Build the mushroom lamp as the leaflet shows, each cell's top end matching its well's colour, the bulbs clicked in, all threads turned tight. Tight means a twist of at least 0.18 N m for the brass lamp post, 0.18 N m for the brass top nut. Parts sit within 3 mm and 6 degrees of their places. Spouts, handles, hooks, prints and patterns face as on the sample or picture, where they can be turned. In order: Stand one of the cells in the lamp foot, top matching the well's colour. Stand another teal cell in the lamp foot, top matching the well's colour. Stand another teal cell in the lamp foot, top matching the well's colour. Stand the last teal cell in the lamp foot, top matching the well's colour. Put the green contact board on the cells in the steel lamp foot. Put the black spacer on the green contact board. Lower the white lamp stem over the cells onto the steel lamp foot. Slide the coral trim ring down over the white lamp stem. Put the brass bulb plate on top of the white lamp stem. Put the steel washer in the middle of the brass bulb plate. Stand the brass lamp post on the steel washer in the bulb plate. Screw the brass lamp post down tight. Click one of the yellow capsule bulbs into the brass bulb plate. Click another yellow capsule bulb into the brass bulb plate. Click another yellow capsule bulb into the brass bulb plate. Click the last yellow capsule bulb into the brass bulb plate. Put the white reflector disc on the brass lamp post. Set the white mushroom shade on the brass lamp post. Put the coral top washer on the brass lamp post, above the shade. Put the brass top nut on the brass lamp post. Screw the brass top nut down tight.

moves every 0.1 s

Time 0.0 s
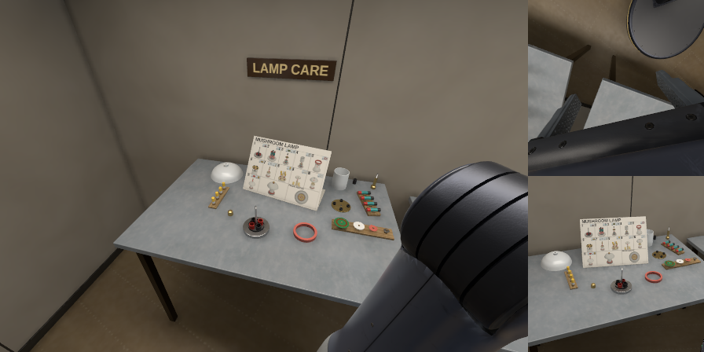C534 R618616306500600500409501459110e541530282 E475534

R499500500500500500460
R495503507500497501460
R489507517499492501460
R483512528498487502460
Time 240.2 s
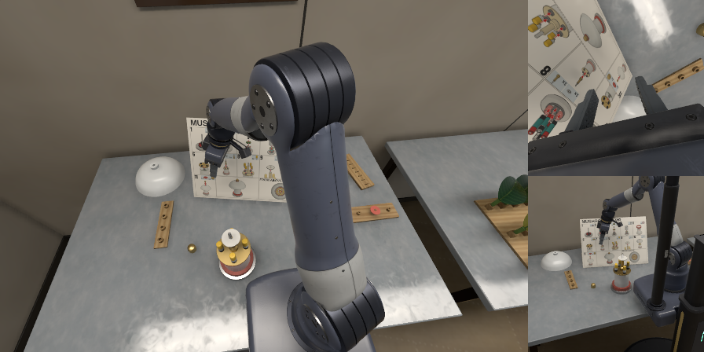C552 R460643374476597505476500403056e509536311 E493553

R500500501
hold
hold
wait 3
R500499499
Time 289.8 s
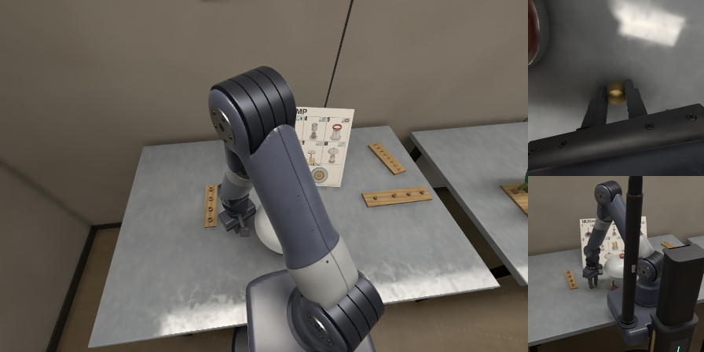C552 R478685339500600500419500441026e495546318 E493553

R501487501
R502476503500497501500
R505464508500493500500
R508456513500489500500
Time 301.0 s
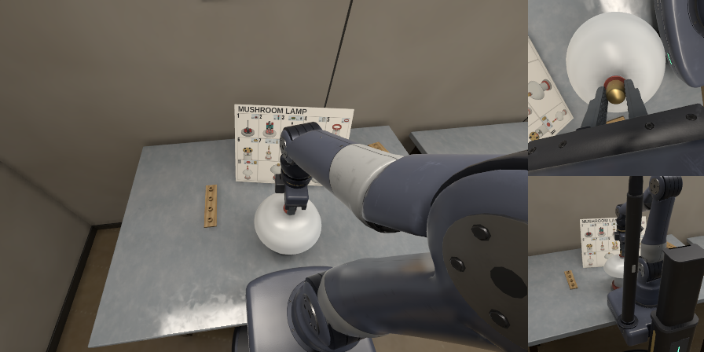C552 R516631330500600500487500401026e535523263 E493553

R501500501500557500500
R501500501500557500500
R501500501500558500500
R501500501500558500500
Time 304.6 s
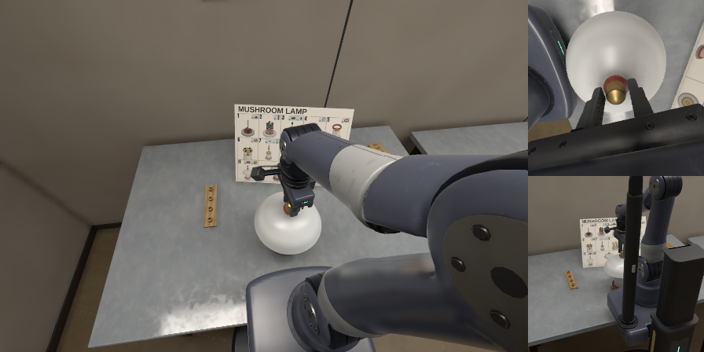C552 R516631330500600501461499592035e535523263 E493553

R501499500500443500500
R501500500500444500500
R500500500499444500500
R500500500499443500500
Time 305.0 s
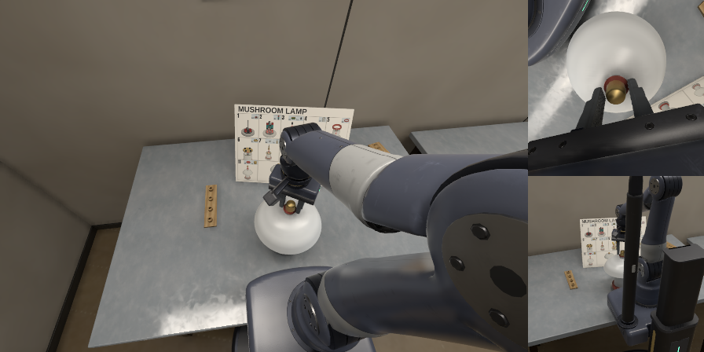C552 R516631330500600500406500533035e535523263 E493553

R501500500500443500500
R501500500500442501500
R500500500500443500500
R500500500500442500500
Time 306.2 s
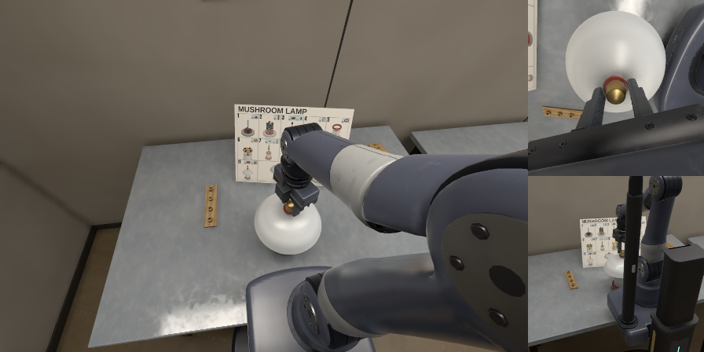C552 R516631329499600500560501420035e535523263 E493553

R500500500500467500500
R500500500500488500500
hold
hold
R501500500500500500465
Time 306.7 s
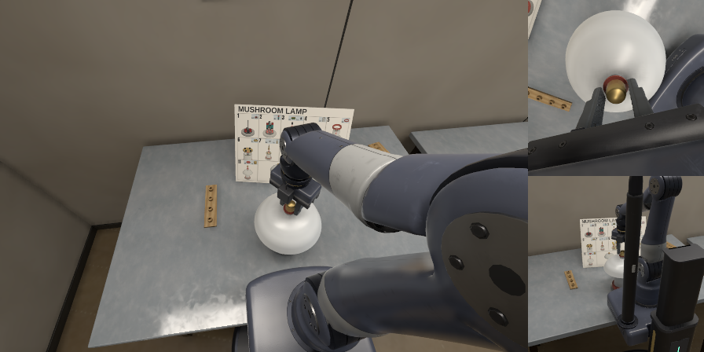C552 R516631329500600500575500434035e535523263 E493553

hold
hold
hold
R500500500500504500500
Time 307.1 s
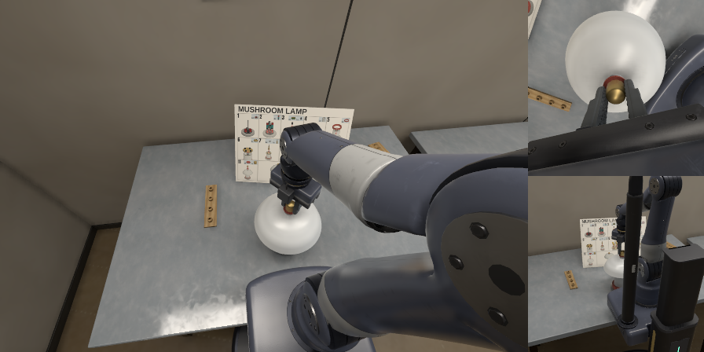C552 R516631329500600500575500434026e535523263 E493553

R500500500500524500500
R500500500500545500500
R500500500500556500500
R501500500500557500500
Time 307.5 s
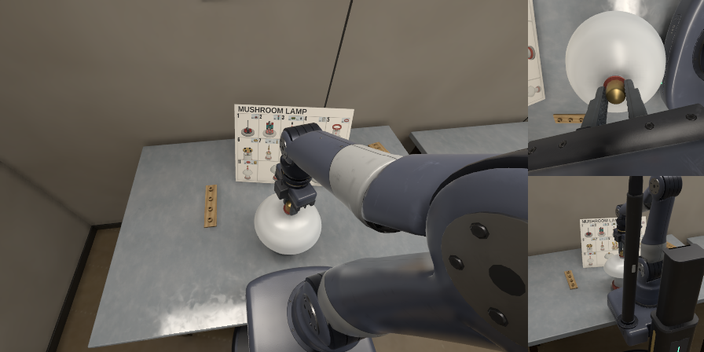C552 R516631329499600500528500404026e535523263 E493553

R501500500500556500500
R501500500500557500500
R501500500500557500500
R501500500500558500500
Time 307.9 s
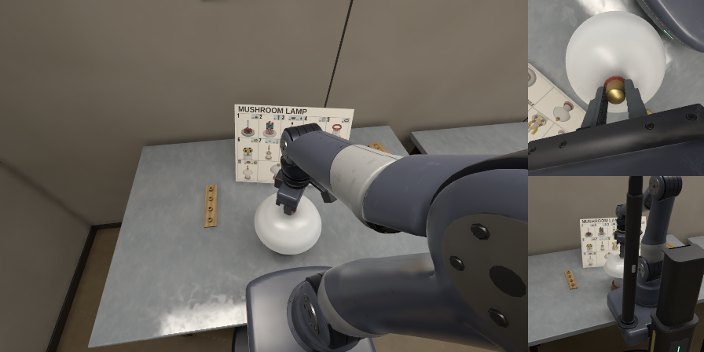C552 R516631330499600501447500415026e535523263 E493553

R501500500500557500500
R500500500500557500500
R500500500499557500500
R501500500499557500500
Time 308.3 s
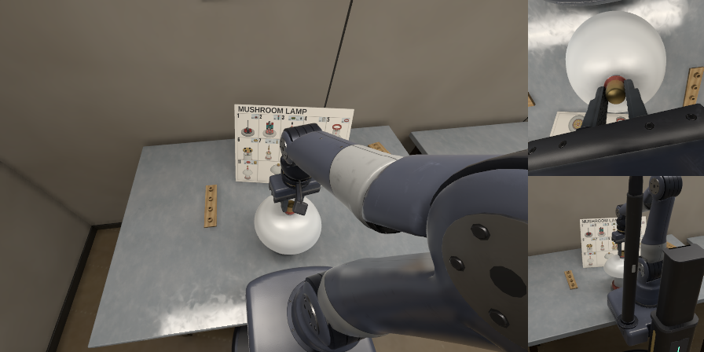C552 R516631330500600501401500484026e535523263 E493553

R501500500500557500500
R500500500500557500500
R500500500500556500500
R500500500500557500500
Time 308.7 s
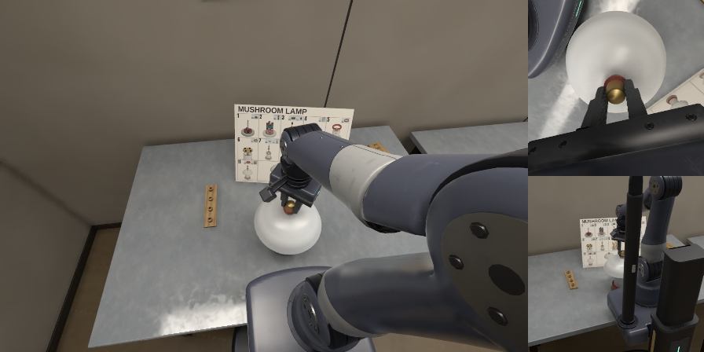C552 R516631330500600501423499563026e535523263 E493553

R500500500500557500500
R500500500500558500500
R500500500500557500500
R500500500499557500500
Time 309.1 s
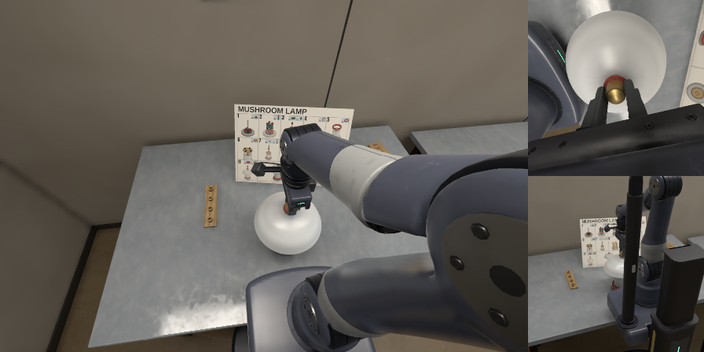C552 R516631330500600501497499600026e535523263 E493553

R500500500499556500500
R500500500500557500500
R500500500500557500500
R500500500500554500500
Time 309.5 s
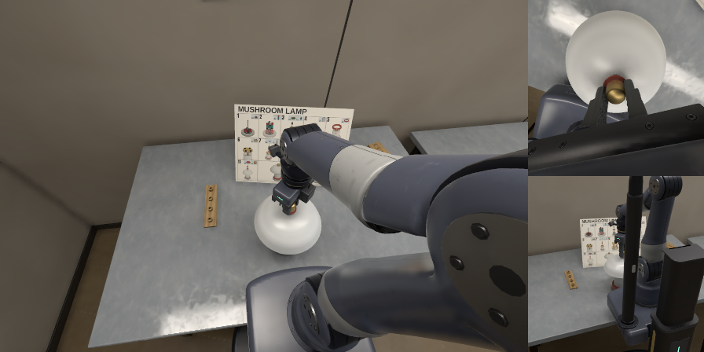C552 R516631329500600501573500569026e535523263 E493553

R500500500500533500500
R500500500500513500500
hold
hold
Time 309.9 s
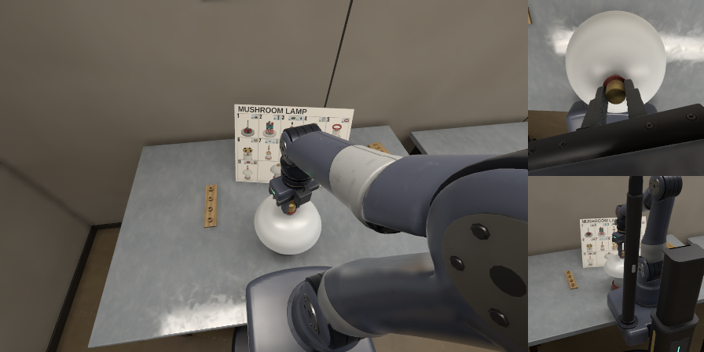C552 R516631329500600501590500544026e535523263 E493553

R500500500500500500510
R500500500500500500509
hold
hold
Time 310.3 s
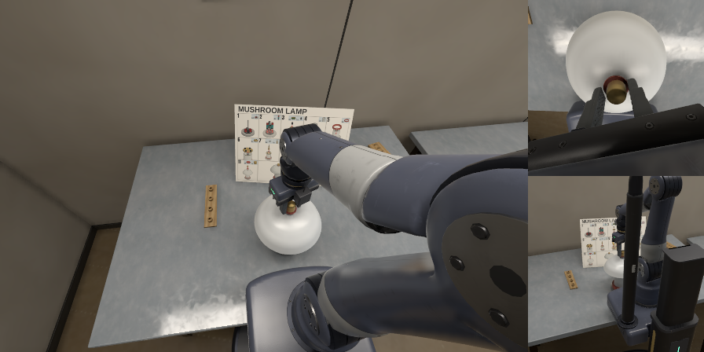C552 R516631329500600501590500544035e535523263 E493553

R501500500500496500500
R501500500500475500500
R501499500500454500500
R501499500500444500500
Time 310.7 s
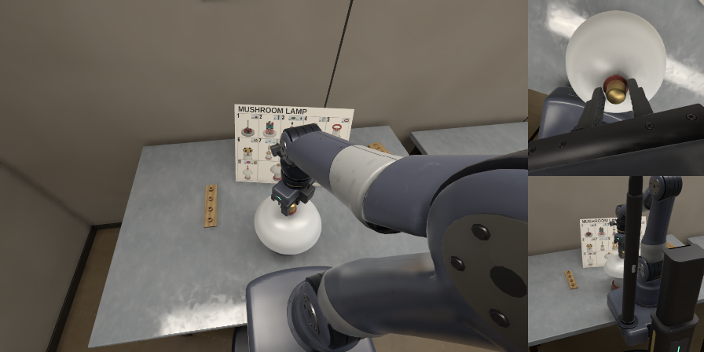C552 R516631329500600501561500580035e535523263 E493553

R500500500500442500500
R500500500499443500500
R501500500499443500500
R501500501500441501500
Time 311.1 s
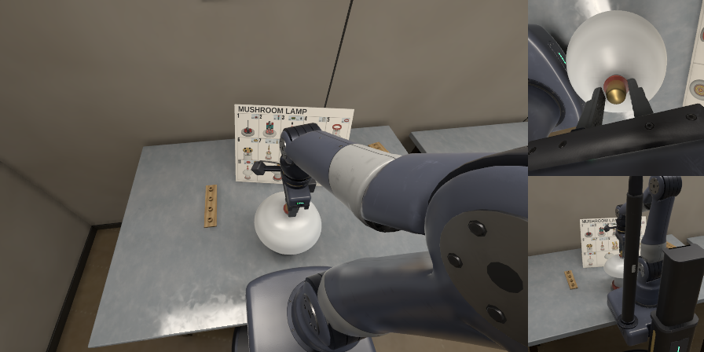C552 R516631329500600500479500598035e535523264 E493553

R500500500500441501500
R500500500500442500500
R501500500500441500500
R501500500500441500500
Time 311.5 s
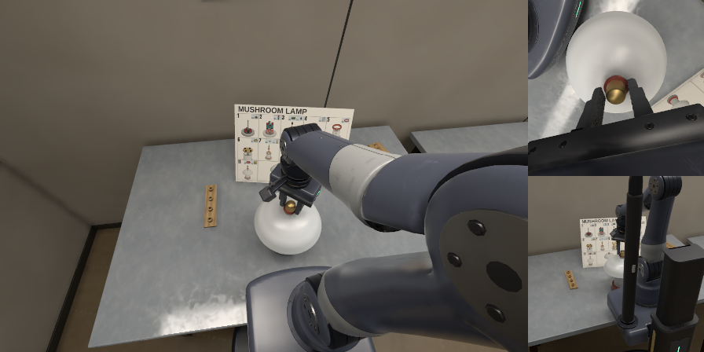C552 R516631330500600500411500547035e535523264 E493553

R500499500500443500500
R500499500500442500500
R501500500500442501500
R501500500500441501500
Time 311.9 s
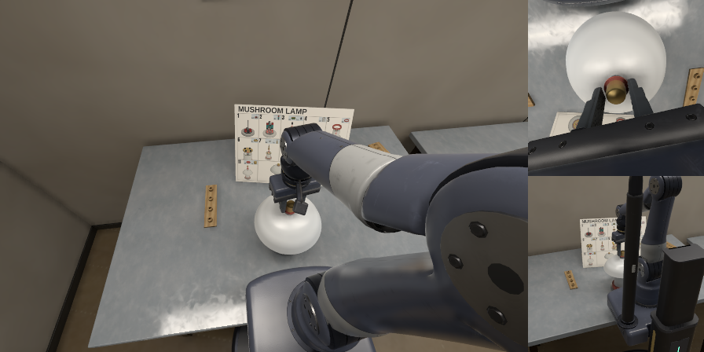C552 R516631330499600500407499463035e535523263 E493553

R500500500500442500500
R500500500500441500500
R501500500500442500500
R501500500500441500500
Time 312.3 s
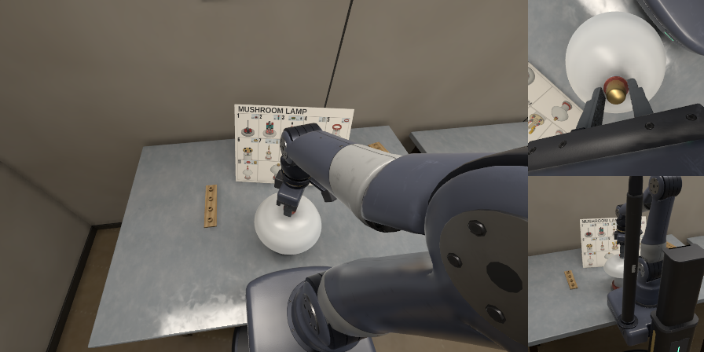C552 R516631330500600500469500405035e535523263 E493553

R500500500500442500500
R500500500500442500500
R501500500500442500500
R501500500500441501500
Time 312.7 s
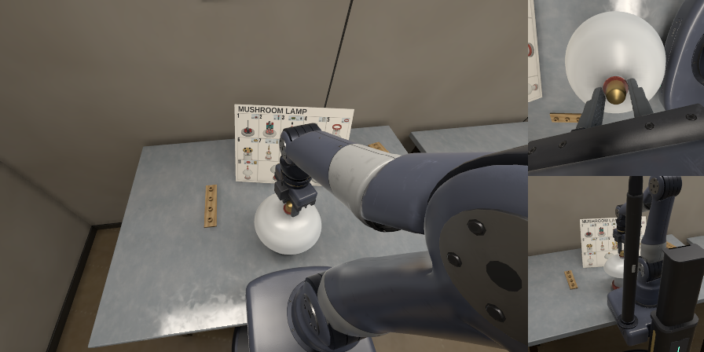C552 R516631330500600500552500415035e535523264 E493553

R501499500500441501500
R500499500500441500500
R500500500501446500500
R500500500500466500500
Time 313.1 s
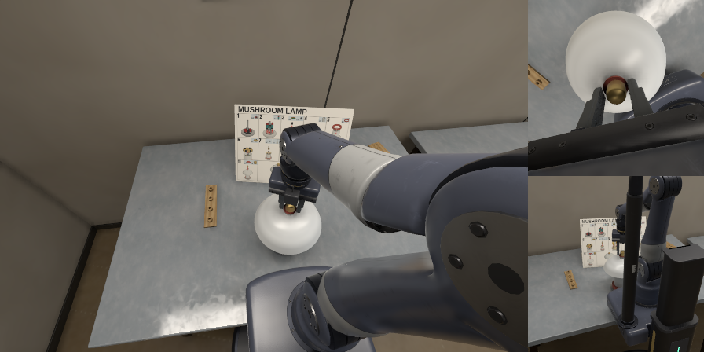C552 R516631329500600500598500479035e535523263 E493553

R501500500500487500500
hold
hold
R500500500500501500465
hold
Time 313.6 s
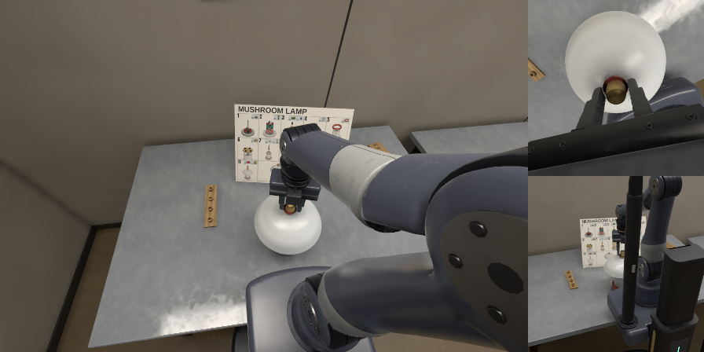C552 R516631330500600500599500483034e535523264 E493553

hold
hold
R501499500500504500500
R501499500500522500500
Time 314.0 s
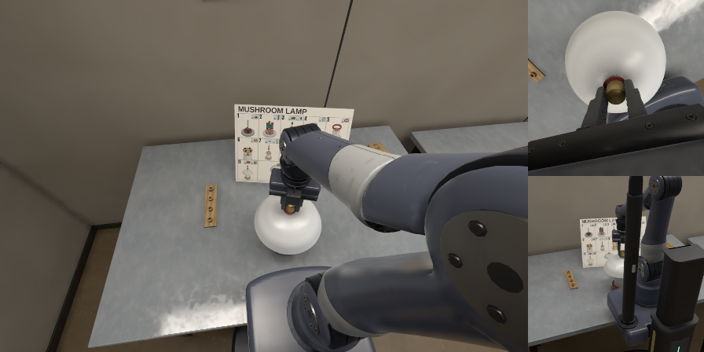C552 R516631329500600500598500481026e535523263 E493553

R501499500500542500500
R500500500500552500500
R500500500500554500500
R501500500500554500500
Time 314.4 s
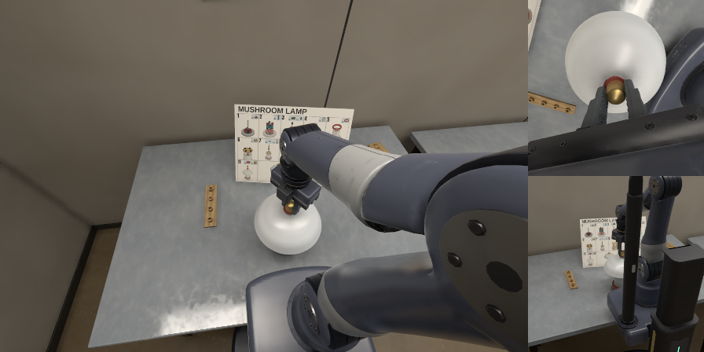C552 R516631330500600500563500422026e535523264 E493553

R501500500500554500500
R501500500500553500500
R501500500500555500500
R501500500500554500500
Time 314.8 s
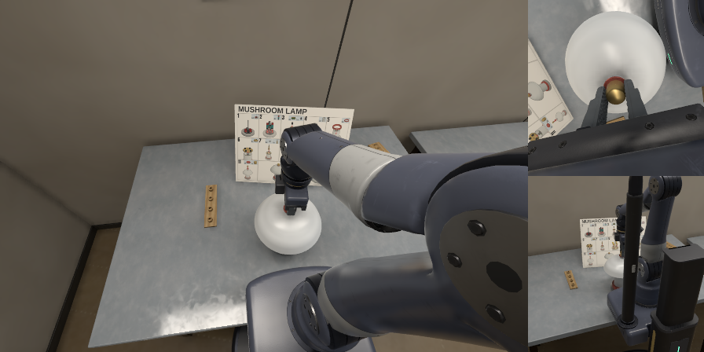C552 R516631330500600500487500401026e535523264 E493553

R501500500500554500500
R501500500500554500500
R501500500500554500500
R501500500500553500500
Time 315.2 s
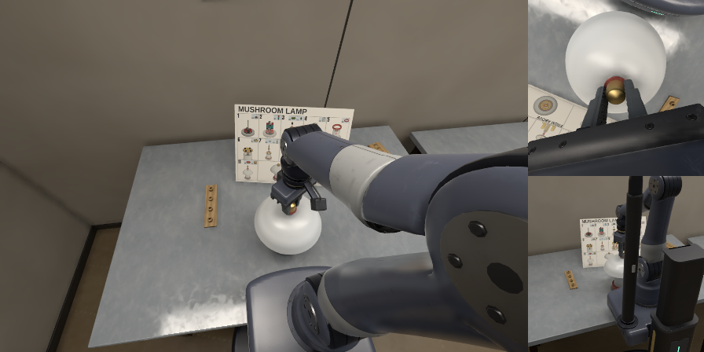C552 R516631330499600500419500441026e535523263 E493553

R501500500500554500500
R501500500500554500500
R501500500499554500500
R501500500499554500500
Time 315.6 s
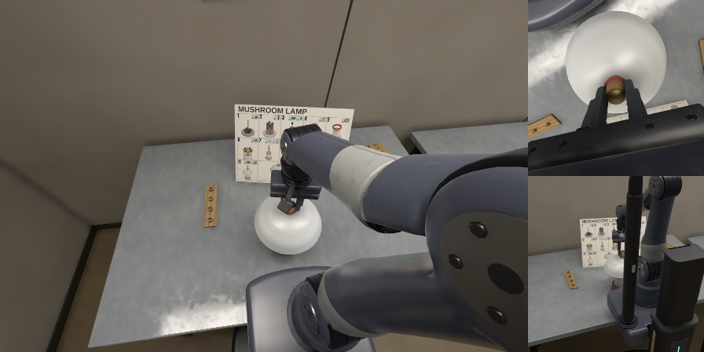C552 R516632330499600500402499518026e535523264 E493553

R500500500500554500500
R501500500500553500500
R501500500500553500500
R501500500500554500500
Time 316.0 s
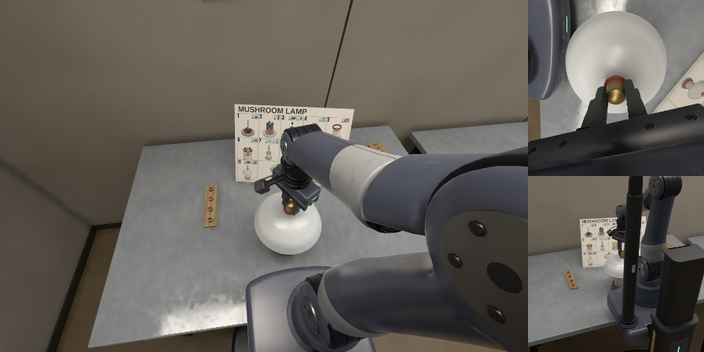C552 R516632330499600501444499583026e535523263 E493553

R501500500500552500500
R501500500499544500500
R500500500499535500500
R500500500500532500500
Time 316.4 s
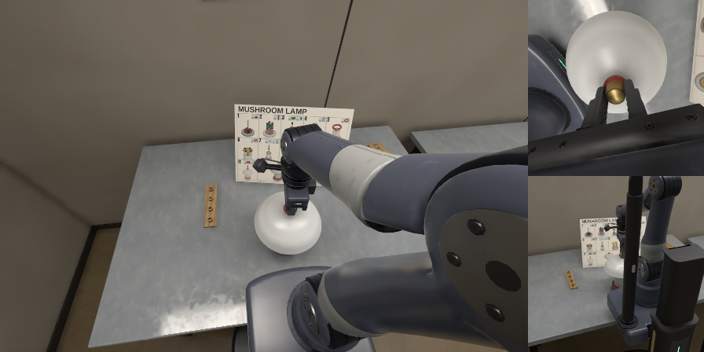C552 R516632330499600500506500600026e535523264 E493553

R500500500500531499500
R501500500500530500500
R501500500500529500500
R501500500500519500500
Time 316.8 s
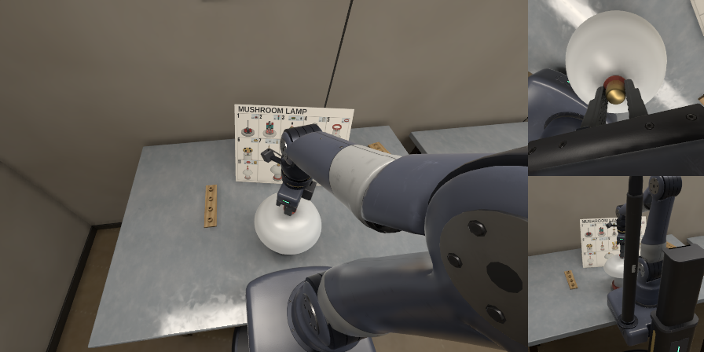C552 R516632330500600501547500588027e535523263 E493553

R500499500500507500500
hold
hold
R500499500500511500500
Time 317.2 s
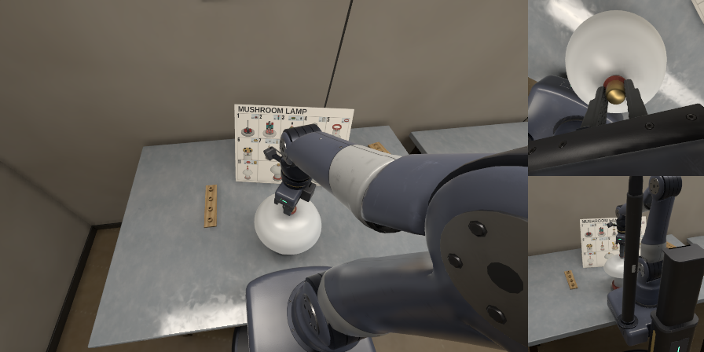C552 R516632329500600500552500585026e535523263 E493553

R500499500500519500500
R501500500500515500500
R501500500
hold
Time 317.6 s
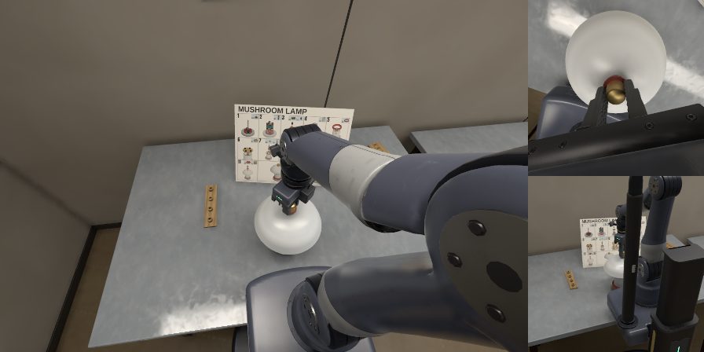C552 R516632330500600500567500574026e535523264 E493553

hold
R501500500500510500500
R501500500500519500500
R500500500500515500500
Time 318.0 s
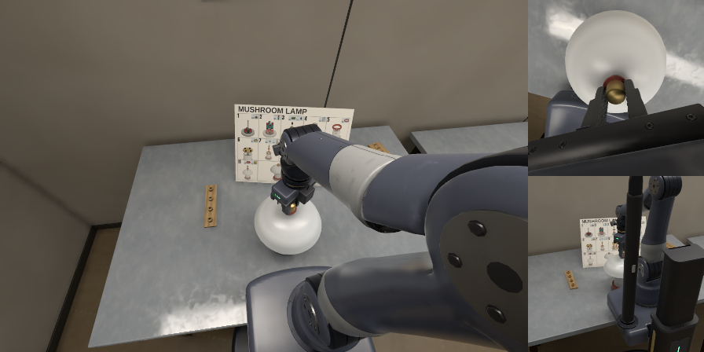C552 R516632330500600500576500565026e535523264 E493553

hold
hold
R501500500500511500500
R501500500500520500500
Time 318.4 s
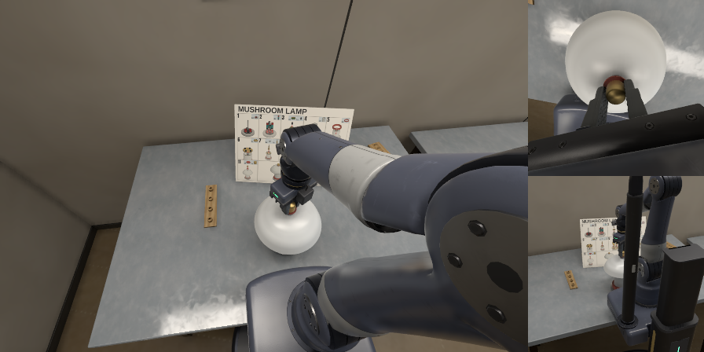C552 R516632329500600500582500557026e535523264 E493553

R501500500500515500500
hold
hold
R500500501500501500510
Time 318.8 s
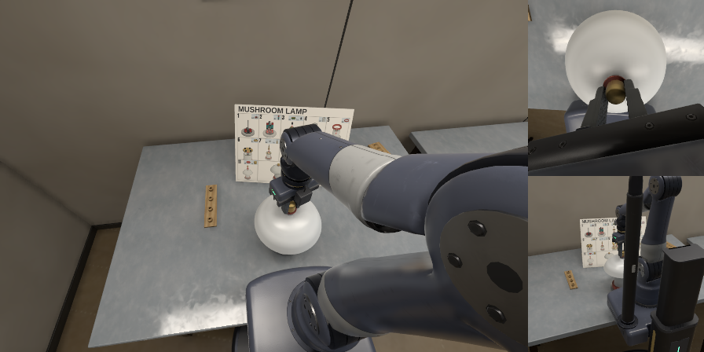C552 R516632329500600500589500546026e535523264 E493553

R500500501500501500509
R501500500
hold
R501499500500496500500
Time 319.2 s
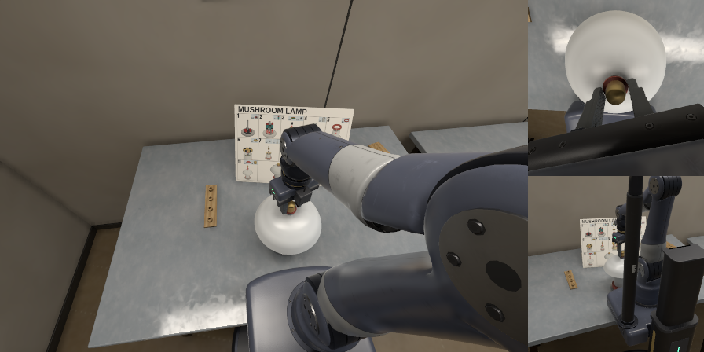C552 R516632330500600500589500546035e535523264 E493553

R500499500500476500500
R500500500500454500500
R500500500500442500500
R500500500500441500500
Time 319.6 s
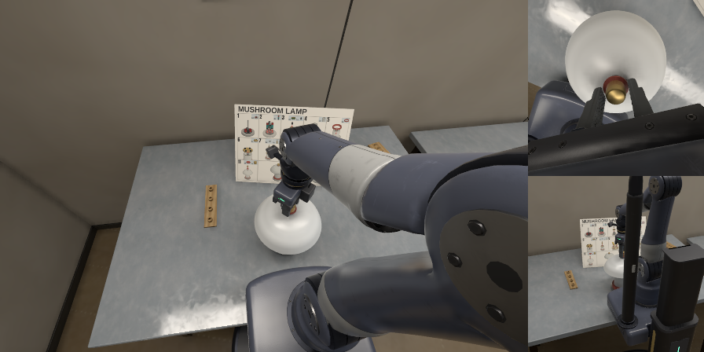C552 R516632330500600500550500587035e535523264 E493553

R500500500500442501500
R500500500500445501500
R501500500500466500500
R501500500500488500500
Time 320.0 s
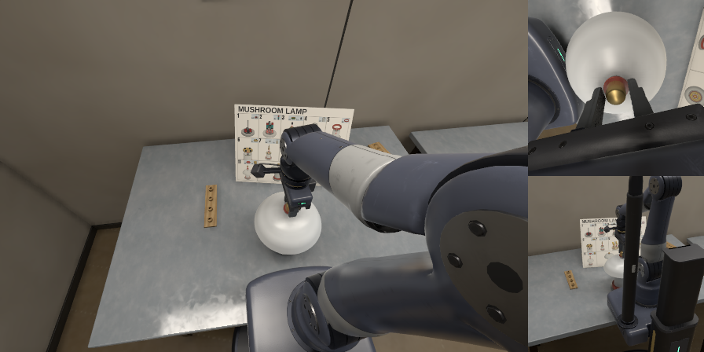C552 R516632330500600501480499598035e535523264 E493553

hold
R500499500500500500500
R500499500500500500465
hold
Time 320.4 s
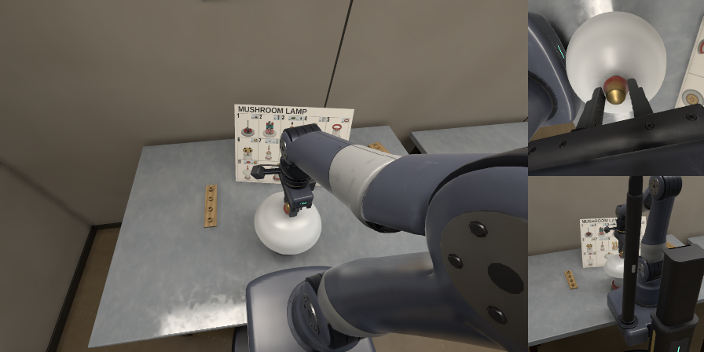C552 R516631330499600501478499597031e535523263 E493553

hold
R501500500
R501500500500502500500
R501500500500511500500
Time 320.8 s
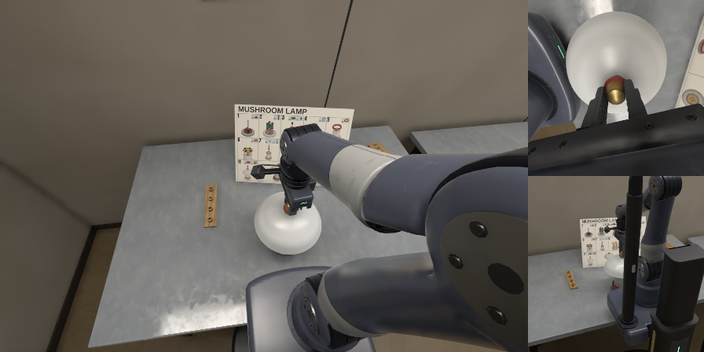C552 R516631330499600500478499598026e535523263 E493553

R501500500500522500500
R501500500500527500500
R500500500500528500500
R500500500500528500500
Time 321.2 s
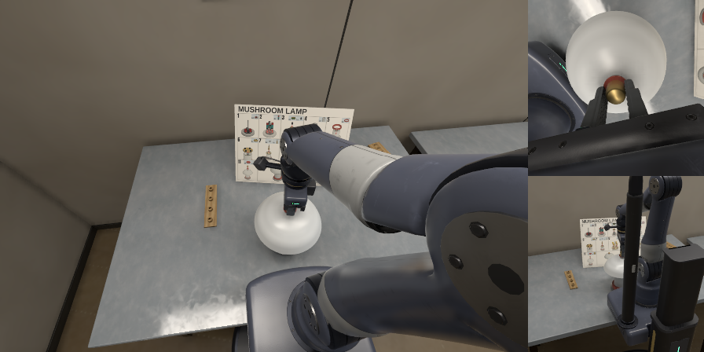C552 R516631330499600501513500599027e535523263 E493553

R501500500500527500500
R501500500500527500500
R501500500500526500500
R501500500500517500500
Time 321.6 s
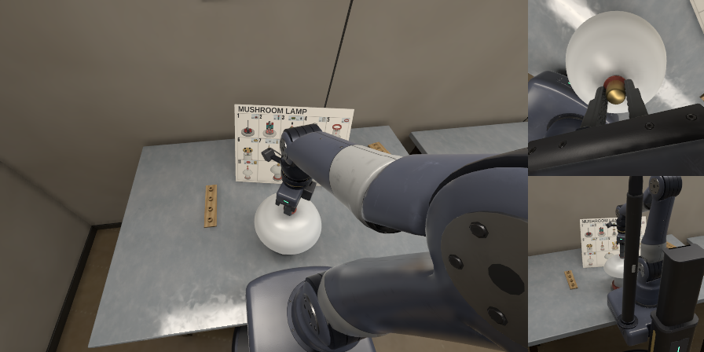C552 R516631330500600501549500587027e535523263 E493553

R501500500500507500500
hold
hold
R500500500500508500500
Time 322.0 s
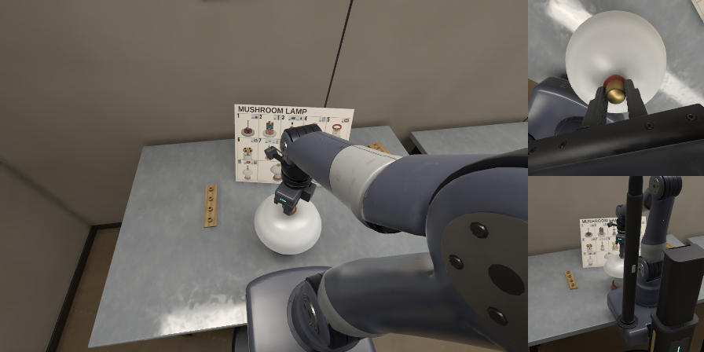C552 R516631330500600501554500584026e535523263 E493553

R500500500500514500500
R500500500500511500500
R501500500
hold
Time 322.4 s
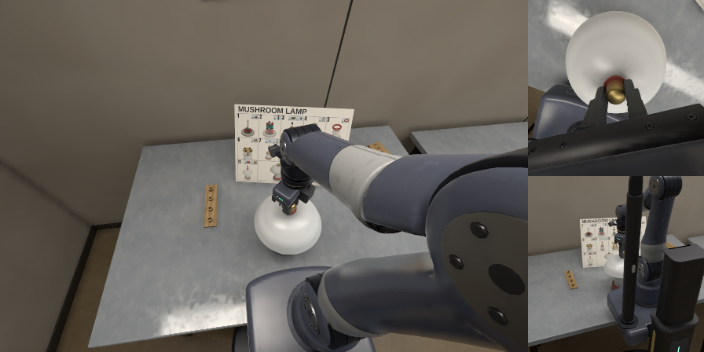C552 R516631330500600501565500576026e535523263 E493553

hold
R501500500500500500524
hold
hold
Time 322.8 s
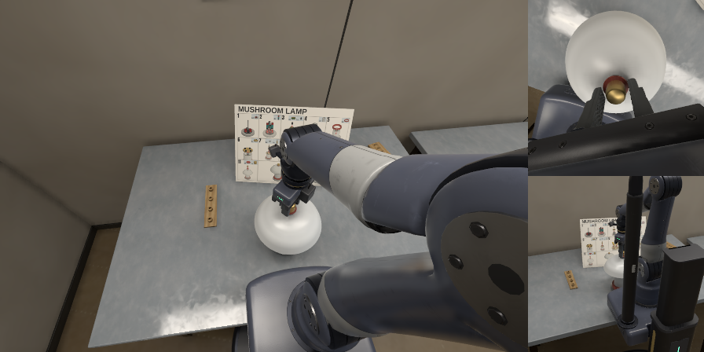C552 R516632330500600501565500576040e535523263 E493553

hold
hold
hold
R500495500
R500487500
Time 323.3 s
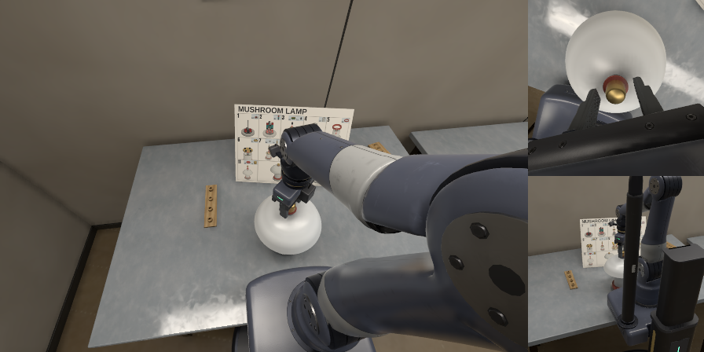C552 R516631330500600501565500576050e535523263 E493553

R503480502500498500500
R507476505499496500500
R512476509499492500500
R518478515500487500500
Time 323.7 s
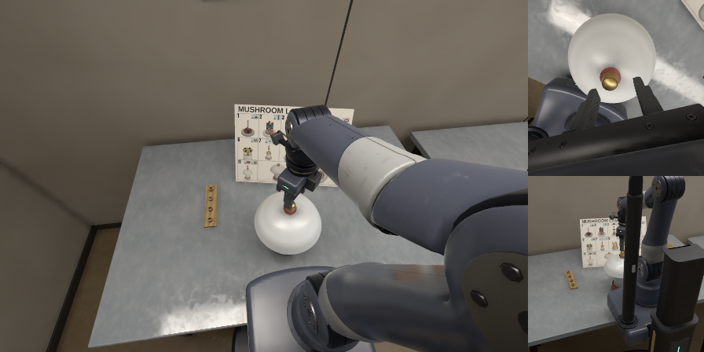C552 R519621332500600500560500580050e536523258 E493553

R522479518500484500500
R524480518500483500500
R523481518500483500500
R522481518500484500500
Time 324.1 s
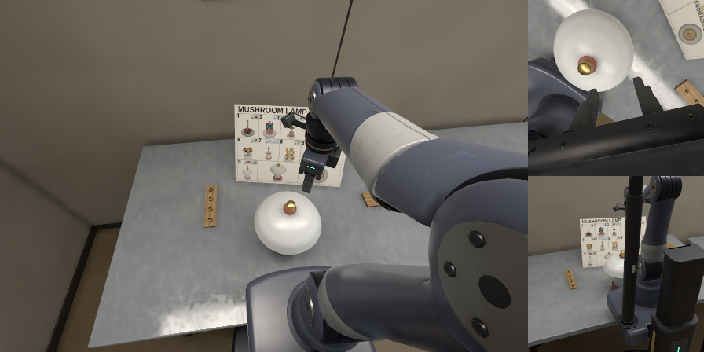C552 R529612339499600500538500592050e533523260 E493553

R521482517500485499500
R517485513500488499500
R511490508500492500500
R505496504
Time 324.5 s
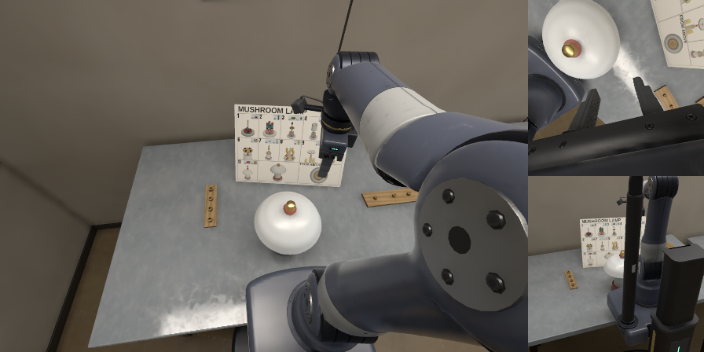C552 R536606345500600500521500598050e533523264 E493553

hold
hold
hold
hold
